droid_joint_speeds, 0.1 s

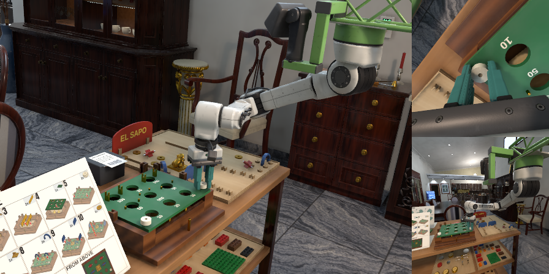R joints 16 63 -97 125 64 -100 144, 642 289 101, 0 0 -100, 57 82 0, 25. Torso joints 478. Base. Camera -3 1368 720, 48 -80 -35, -84 -54 8

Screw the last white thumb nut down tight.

[0.00, 0.00, 0.00, 0.00, 0.00, 0.00, 0.02, 0.57, -0.001, 0.000, 0.000, 0.00]
